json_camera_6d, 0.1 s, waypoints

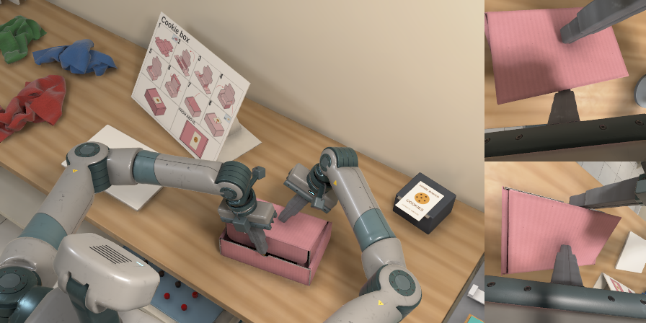R 107 138 1835, -44 53 73, -82 -56 -9, 0. L 50 213 1793, 27 66 70, 88 12 -45, 0. Base. Camera 1581, -2 -67 -75
{"right": {"position": [0.107, 0.138, 1.835], "rotation": [-0.366, 0.638, -0.678, -0.822, -0.563, -0.086], "gripper": 0.000}, "left": {"position": [0.050, 0.213, 1.793], "rotation": [0.383, -0.741, 0.552, 0.883, 0.118, -0.454], "gripper": 0.000}, "base": [0.000, 0.000, 0.000]}

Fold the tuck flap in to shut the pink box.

{"right": {"position": [0.106, 0.154, 1.848], "rotation": [-0.369, 0.643, -0.671, -0.824, -0.560, -0.084], "gripper": 0.000}, "left": {"position": [0.040, 0.214, 1.786], "rotation": [0.381, -0.753, 0.536, 0.882, 0.122, -0.456], "gripper": 0.000}, "base": [0.000, 0.000, 0.000]}
